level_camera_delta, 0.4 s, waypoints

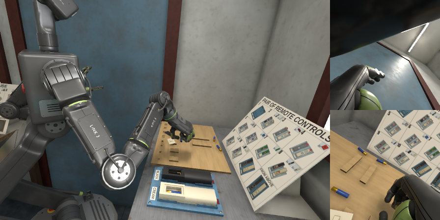R 103 372 665, 2 98 18, 100 0 -7, 9, tips 17 29 106, 18 62 107, 6 44 73, -10 40 65, -21 39 59. L -366 172 927, 82 -49 29, 50 86 6, 96, tips 15 12 123, 21 -106 124, 4 -106 125, -13 -107 122, -28 -104 102. Base. Camera 435, 3 33 94, 100 -8 0

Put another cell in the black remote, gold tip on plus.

R512527572500499500499t500500500i500502501m500500501r500499500l500500500 L500500501499500501500t500500500i500500500m500500500r500500500 B500501500
